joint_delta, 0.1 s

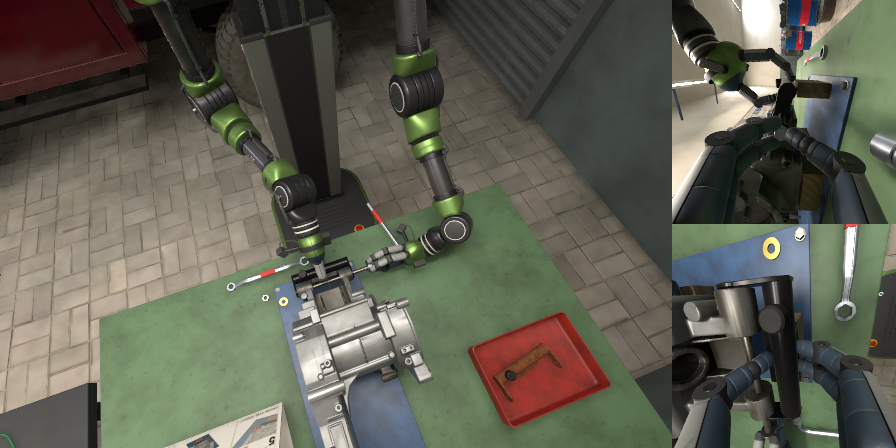R joints -20 -12 104 -27 -41 -146, 491 -115 864, 27 1 -96, -96 1 -27, 21, tips 0 -19 144, 12 19 146, -12 19 146. L joints 3 19 44 54 -73 -116, 528 17 863, 0 -100 1, 5 -1 -100, 4, tips 0 10 143, 12 -11 145, -12 -11 146. Torso joints 725. Base. Camera 769 -126 1682, -43 10 -90, 33 94 -5

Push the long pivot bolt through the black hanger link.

R500499504501498499485t500527486i500481493m500479492 L484497506502510512496t500491496i500507497m500508497 B500500500
